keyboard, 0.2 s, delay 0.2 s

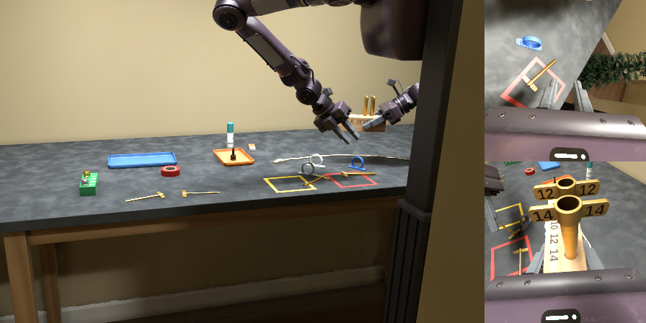R 437 402 1705, -84 53 6, 7 1 100, 50. L 357 408 1543, 70 71 5, 62 -57 -55, 26. Base. Camera 543, 1 31 95, 100 -2 0

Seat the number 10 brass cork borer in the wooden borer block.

R> x10 L> d4 f24 w4 i14 e12
